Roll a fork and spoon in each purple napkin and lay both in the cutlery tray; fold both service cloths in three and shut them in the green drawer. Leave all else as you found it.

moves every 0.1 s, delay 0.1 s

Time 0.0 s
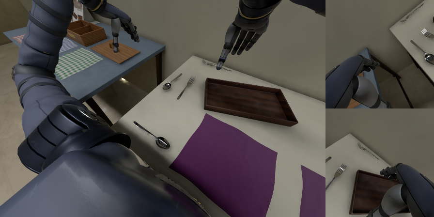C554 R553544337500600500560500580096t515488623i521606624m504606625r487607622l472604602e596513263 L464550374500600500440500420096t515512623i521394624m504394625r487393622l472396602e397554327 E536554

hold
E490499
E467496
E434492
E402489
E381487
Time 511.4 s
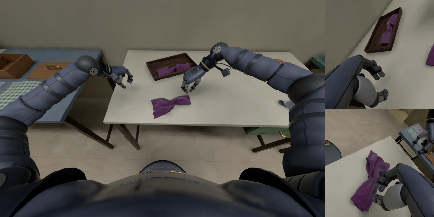C557 R540612357500600500403500477010t515535624i523560625m507559625r490540566l479539560e609556304 L451607365504600507450508414029t515475624i523431625m506431625r490459566l479461560e381575285 E500557

R521498503501518500500
R522499503501518500500
R524499502500518500500
R525499502500518500500
R525499503500518500500
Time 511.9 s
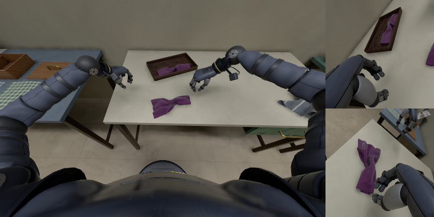C557 R552611358500600500401500512010t515535624i523560625m507559625r490540566l479539560e620554293 L451607365504600507450508414029t515475624i523431625m506431625r490459566l479461560e381575285 E500557

R526500503500518500500e514494482
R526500503500518500500e513494482
R527499503500518500500e512496482
R528500503500518500500e512496481
R529500503500518500500e511494482
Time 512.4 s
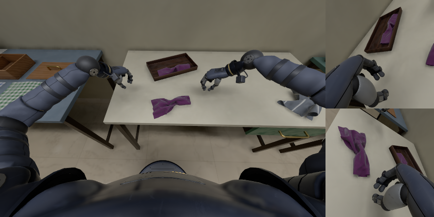C557 R567611359500600500411500546010t515535624i523560625m507559625r490540566l479539560e628553283 L451608365504600507450508414029t515475624i523431625m506431625r490459566l479461560e381575285 E500557

R527500503500517500500e509495484
R517499502500511500500e505500490
Re502500496
hold
hold
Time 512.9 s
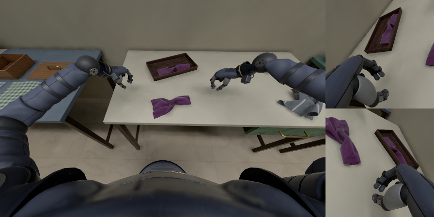C557 R578611360499600500424500566010t515535624i523560625m507559625r490540566l479539560e631551276 L451607365504600507450509414029t515475624i523431625m506431625r490459566l479461560e381575285 E500557

B499500500
B492500500
B478500500
B463500500
B452500500
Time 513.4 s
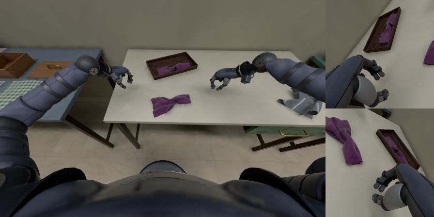C558 R578612360500600499424500565010t515535624i523560625m507559625r490540566l479539560e631550274 L451608364504600507450508414029t515475624i523431625m506431625r490459566l479461560e381575283 E500557

B446500500
B444500501
B447500501
B455500500
B467500500
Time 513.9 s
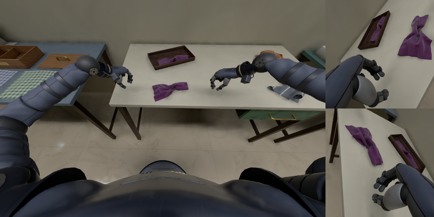C557 R578611361500600500424500565010t515535624i523560625m507559625r490540566l479539560e632551277 L451607365504600507450509414029t515475624i523431625m506431625r490459566l479461560e381575286 E500557

B481500500
hold
hold
hold
hold
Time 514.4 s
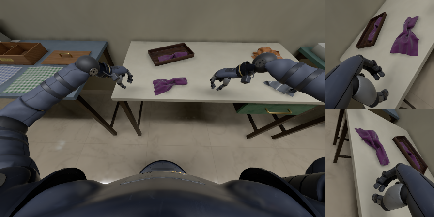C557 R578611360500600500424500565010t515535624i523560625m507559625r490540566l479539560e632550276 L451607365504600507450509414029t515475624i523431625m506431625r490459566l479461560e381575285 E500557

hold
hold
hold
hold
R497501504501503500500t500492500i500507500m500508500 L519512496505497499500t500509500i500492500m500492500
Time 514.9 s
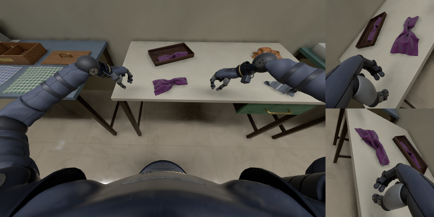C557 R578611361500600500424500565010t515535624i523560625m507559625r490540566l479539560e632550276 L451607365504600507450509414029t515475624i523431625m506431625r490459566l479461560e381575285 E500557

R494501506502506501500t500490500i500510500m500510500 L538523491511493497500t500516500i500485500m500485500
R493502507502508502500t500491500 L544526490513492496500
R493502507502508502500 L542524493513493496500t500508500
R493502507502507501500 L538524494512493496500
R493502507502507501500 L535523494513492496500
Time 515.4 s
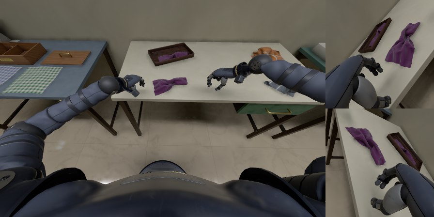C557 R575612364498600503432496573029t515525624i523569625m507569625r490540566l479539560e631551278 L469618362508596525460526412059t515490624i523416625m506416625r490459566l479461560e388588285 E500557

R493502507502508501500 L531521495513492496500
R494502506502508501500 L529519496513493496500
R494501506503507501500 L525518497513492497500
R494501505503507502500 L522517497513492497500
R495502505502507502500 L518515497513492496500e527525481
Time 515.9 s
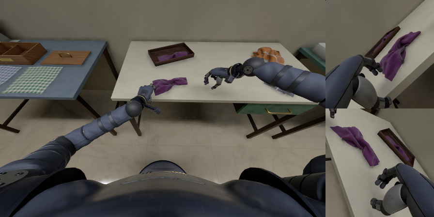C557 R571613368496600507443492582030t515524624i523570625m507569625r490540566l479539560e630551279 L486629360510587548476549416060t515491624i523416625m506416625r490459566l479461560e405610277 E500557

R495501504502507501500 L515514497513493496500
R496501504502508501500 L511513498513493497500
R497501504502508501500 L508512500512493497500
R497501503502507501500 L505509506508495498500
R497500502502507501500e499498502 L503507513
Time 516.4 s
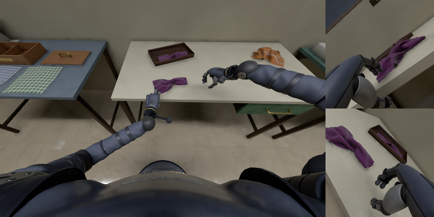C557 R569613371495599512456487589030t515524624i523570625m507569625r490540566l479539560e629552281 L494636360508573568492569428060t515491624i523416625m506416625r490459566l479461560e419621267 E500557

R498500501502508501500 L501507517
R498500501502507502500 L501506516
R499501500501504501500 L500506509
L500506503
R500500499 L500505501
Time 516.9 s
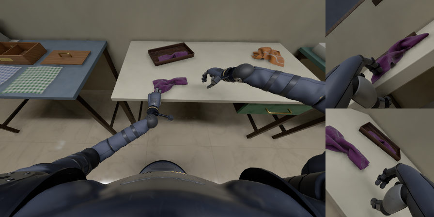C557 R568614371494599516467483593030t515524624i523570625m507569625r490540566l479539560e629553281 L495640367507571570493571430060t515491624i523416625m506416625r490459566l479461560e423621269 E500557

L500504500
L499504499501500500500
L499503498502500500500
L499503497503500500500
L499503496503500500500
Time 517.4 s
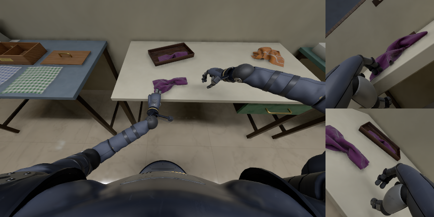C557 R568614371495599516467483593030t515524624i523570625m507569625r490540566l479539560e629553281 L495642367507569572493572431061t515491624i524415625m506415625r490459566l479461560e424622269 E500557

L499502494503500499500
L499502493503500499500i500502501m500502500
L499502492503500500500
L498502491503500500500i500503500
L498502490503500500500m500503500e494499495
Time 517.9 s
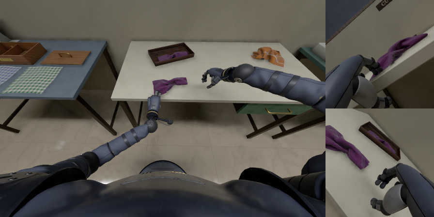C557 R568614371495599516467483593030t515524624i523570625m507569625r490540566l479539560e629553281 L495642364507564576494576436062t515491624i524414626m506414625r490459566l479461560e423623266 E500557

L498502489503500500500
L498502488503500500500
L498502487503500500500i500503500
L497502486503500500500
L497502486503500499500
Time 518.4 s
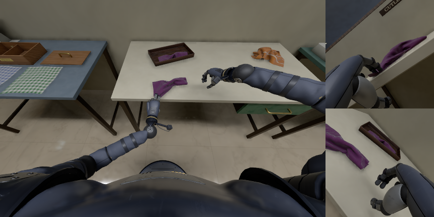C557 R568614371495599516467483593030t515524624i523570625m507569625r490540566l479539560e629553281 L494643358508559580494580441061t515491624i524415625m506415625r490459566l479461560e421623262 E500557

hold
L499501497
hold
hold
hold
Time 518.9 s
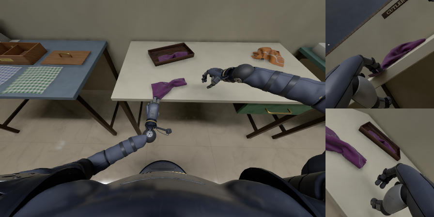C557 R568614371495599516467483593030t515524624i523570625m507569625r490540566l479539560e629553281 L493643354508557582495582443060t515491624i524417625m506416625r490459566l479461560e419623259 E500557

Li500501500
hold
Lm500502499
L500499500
L500497500t500499500m500501500
L499498501504500500500t500493500i500503500m500503500
L498500502509500500500t500496500i500503500
L498501503510500499500t500495500i500503500m500503500
L498501503510500499500t501487499i499507500m500507500r500500498l501499498
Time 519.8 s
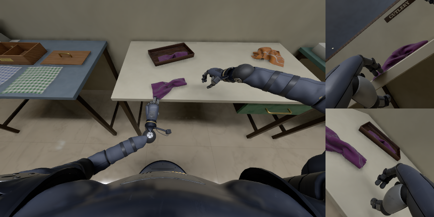C557 R568614371495599516467483593030t515524624i523570625m507569625r490540566l479539560e629553281 L492642355508550586495586450052t515487624i524420625m506419625r490459566l479461560e419623260 E500557

L498500503510500499500t500499500i500501500m500500501r500501500l500499500
L498500503510500499500t500492499i500505499m500504499r500500499l500500499
L498500502509500499500t499501500i500502500m500503500r500500501l500500501
L498499502508500499500t500495500i500503500
L499498502t500500501i500502501
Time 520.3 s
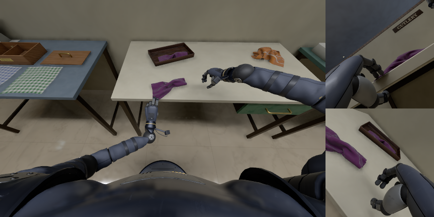C557 R568614371495599516467483593030t515524624i523570625m507569625r490540566l479539560e629553281 L491642357509534594497594467038t515479624i523425625m506425625r490460565l479461559e421623263 E500557

L499498501501500500500t500498500i500502500m500501500
L499497501t501489498i500506499m500506499r500500498l500500498
L500497501t500496500i500506500m500505500r500500501l500501500
L500497501m500504500r500500501l500500501
L500497501t499500501i500504500m500504500
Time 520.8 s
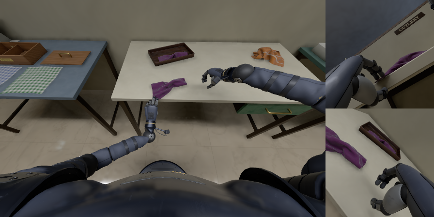C557 R568614371495599516467483593030t515524624i523570625m507569625r490540566l479539560e629553281 L491640357509531595497595469026t516472624i523432625m506430625r490460565l478461559e421623264 E500557

L500497501m500504501
L500498500t500497500i500505500m500504500
L500498500t500496500m500505500
L500497501t500495499i500502500m500502499r500500499l501500499
L500497501t500499500i500503500m500503500r500501500l501500500
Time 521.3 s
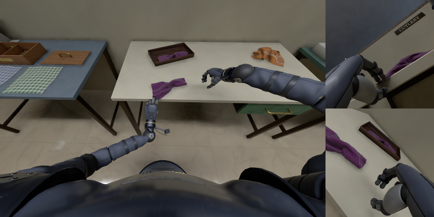C557 R568614371495599516467483593030t515524624i523570625m507569625r490540566l479539560e629553281 L491639358509531595497595469017t515469624i523438625m506437625r490460566l478461560e421623264 E500557

L500497501t500499500i500502500m500501500
Lt501491497i499505498m500505498r500500498l500500499
L500497501t500497500i500505500m500504500r500499500l499500500
L500497501t500499501
L500497501t499501502m500502501r500500501l500500501
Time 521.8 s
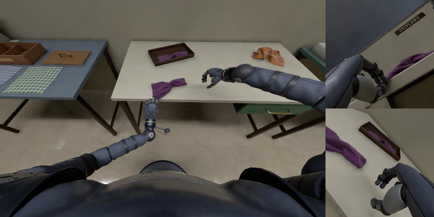C557 R568614371495599516467483593030t515524624i523570625m507569625r490540566l479539560e629553281 L491637358509531595497595469006t515463623i523443625m506442624r490460565l478461559e421622264 E500557

Lt500498501i500505500m500504501
Lt500496500i500505500m500504500
Lt500495500i500505500m500505500
Lt500495500i500506499m500505500
Lt500495500m500505500
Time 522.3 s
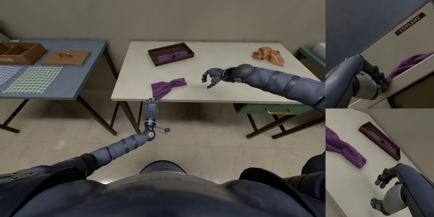C557 R568614371495599516467483593030t515524624i523570625m507569625r490540566l479539560e629553281 L491637359509531595497595469000t515461625i524448626m506446626r490460566l479461560e421622264 E500557

Lt500493499m500506499
Lm500504498
Lt501483494i497508497m499509495r500500498l500500498
L499500500499500500500t503473488i495513494m498514492r500500497l501500497
L499495501494500500500t504468485i494516493m498516491
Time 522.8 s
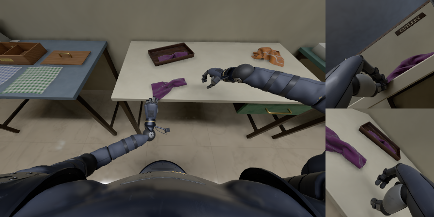C557 R568614371495599516467483593030t515524624i523570625m507569625r490540566l479539560e629553281 L491637358509531595497595469000t514459625i524451625m507447627r490460565l478461559e421622264 E500557

L500490502489500501500r500500497l501499497
L500487502487500501500r500500497
L500486503487500501500i494512494m498516491r500500497l500500498
L500486503487500501500t505471486i495510495r500500497l500500498
L500486503487500501500l500500498e497498505
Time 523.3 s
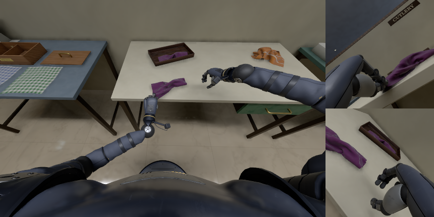C557 R568614371495599516467483593030t515524624i523570625m507569625r490540566l479539560e629553281 L491632359508551586495586449000t513457625i525456624m507448626r490460560l479460555e418622262 E500557

L501486504486500501500r500499497l500499498
L500486505486500501500i497513494l500499498
L500486505487500502500
L501486506487500502500r499499499l500499499
L501486508487500501500i496512495l500499499
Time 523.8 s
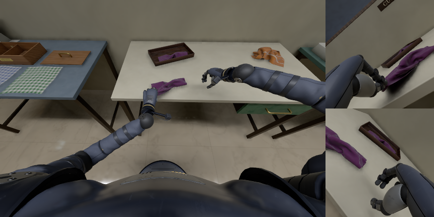C557 R568614371495599516467483593030t515524624i523570625m507569625r490540566l479539560e629553281 L491624361507571570493570429000t513457624i523455624m507448627r491459557l479459552e418621267 E500557

L501486509487500501500r499499499
L501485510487500501500r500498499
L502486512487501501500
L502486513488500501500e507486529
L502485514488500501500e509484529
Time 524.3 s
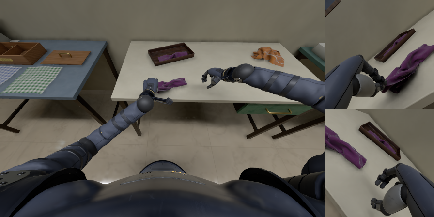C557 R568614371495599516467483593030t515524624i523570625m507569625r490540566l479539560e629553281 L492617366505586551491551414000t512457624i522454624m507448627r490457556l478458551e421616280 E500557

L501485515487500501500
L501486514488500501500
L501491508493500501500
hold
hold
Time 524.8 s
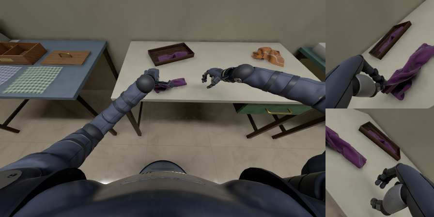C557 R568614371495599516467483593030t515524624i523570625m507569625r490540566l479539560e629553281 L493611372503594534491534406000t512457624i522454624m507448627r490457556l478458551e426609293 E500557

L499500500500500500500
L500500500
hold
L501499501500501500500
L507495506498505500500
L514491512496509501500
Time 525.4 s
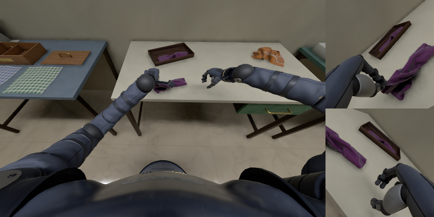C557 R568614371495599516467483593030t515524624i523570625m507569625r490540566l479539560e629553281 L493611372504594534490534407000t512457624i522454624m507448627r490457556l478458551e427608293 E500557

L517489515496511501500
L517488515496512501500
L515488513496512501500
L514489512496511501500
L513490511495511501500
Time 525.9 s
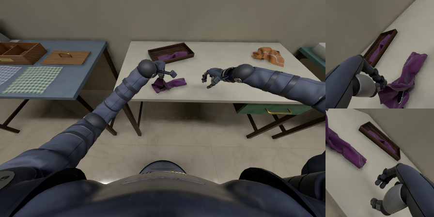C557 R568614371495599516467483593030t515524624i523570625m507569625r490540566l479539560e629553281 L501606379507596526471527408000t512457624i522454624m507448627r490457556l478458551e431600302 E500557

L513489511496511501500
L513490510497509501500m497517490
L511491509498507500500
L510490508499506500500
L510490507500505500500
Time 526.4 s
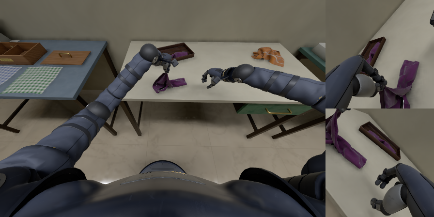C557 R568614371495599516467483593030t515524624i523570625m507569625r490540566l479539560e629553281 L509600385509598517454519413000t512457624i522454624m507448627r490457556l478458551e436592310 E500557

L510490507500505500500
L510491506499506501500
L508490506499506501500
L507491505499505500500
L504494503
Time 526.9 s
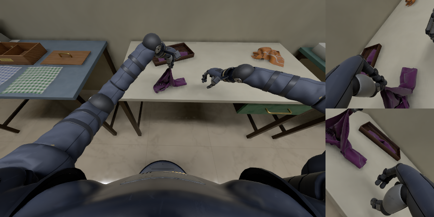C557 R568614371495599516467483593030t515524624i523570625m507569625r490540566l479539560e629553281 L514595389510598515445518419000t512457624i522454624m507448627r490457556l478458551e441585314 E500557

L501498500500501500500
hold
hold
hold
hold
L500500501
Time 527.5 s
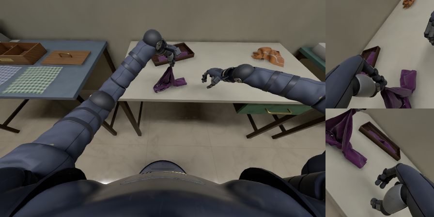C557 R568614371495599516467483593030t515524624i523570625m507569625r490540566l479539560e629553281 L515594389510598514443517420000t512457624i522454624m507448627r490457556l478458551e442584315 E500557

hold
L500500501
hold
hold
hold
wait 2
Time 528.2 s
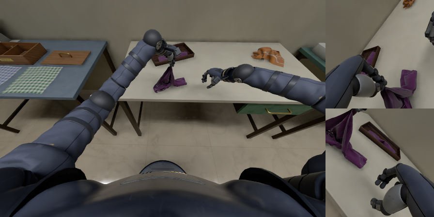C557 R568614371495599516467483593030t515524624i523570625m507569625r490540566l479539560e629553281 L515594390510598514443517420000t512457624i522454624m507448627r490457556l478458551e443584315 E500557

hold
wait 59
L502496500
L505491501501500500500
L506489502
L506490502501500499500
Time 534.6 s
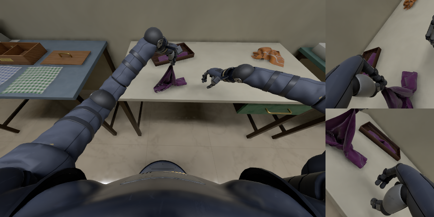C557 R568614371495599516467483593030t515524624i523570625m507569625r490540566l479539560e629553281 L517591390510598515443518420000t512457624i522454624m507448627r490457556l478458551e444583315 E500557

L505490502i497512494
L505489502
L505489502
L506490501501501499500
L506490502
